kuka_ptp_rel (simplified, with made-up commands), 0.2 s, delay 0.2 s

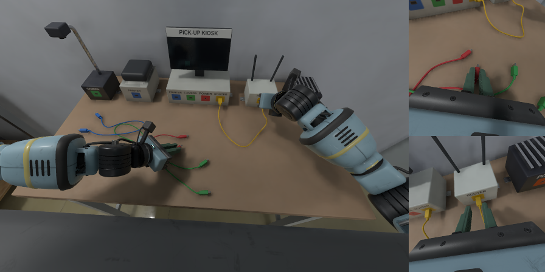R joints 71 33 -48 100 20 -71 -130, 658 -208 89, 75 2 -66, -2 -100 -5, 25. L joints 94 55 -101 126 17 -38 -121, 469 120 29, 56 -52 -65, -69 -73 -1, 11. Torso joints 402. Base. Head 3 55. Camera 187 4 516, 57 3 -82, 5 -100 0

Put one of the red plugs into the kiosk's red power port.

R: PTP_REL {A1 -3.05, A2 2.91, A3 4.12, A4 6.31, A5 7.64, A6 -1.82, A7 2.96}
L: PTP_REL {A1 0.46, A2 -5.59, A3 2.39, A4 -3.30, A5 0.43, A6 -7.24, A7 4.96}
L: GRIP(0.0)
